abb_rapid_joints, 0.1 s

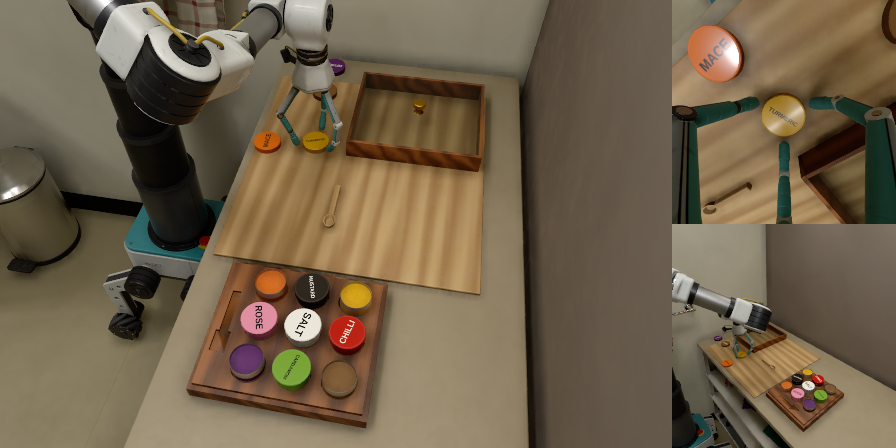R joints 62 32 -102 113 56 -77 63, 428 -44 28, 0 0 -100, 91 42 0, 71, tips 0 -42 199, 36 21 200, -36 21 200. Torso joints 518. Base. Camera 650 -950 870, -12 62 -78, 98 19 -1
MoveAbsJ [61.8,31.8,-101.8,113.3,56.3,-77.1,63.4], vmax, fine, tool0;
g_MoveTo 70.5;
Set_thumb [0.0,-41.7,199.2];
Set_index [35.5,21.5,199.5];
Set_middle [-36.0,21.2,199.6];
Set_torso [517.8];
Set_base [0.0,0.0,0.0];

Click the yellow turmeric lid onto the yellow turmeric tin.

MoveAbsJ [61.1,31.6,-102.1,112.3,55.5,-76.3,63.1], vmax, fine, tool0;
Set_thumb [0.0,-41.9,199.2];
Set_index [35.7,21.4,199.6];
Set_middle [-35.9,21.3,199.7];
Set_base [0.1,-0.1,0.0];
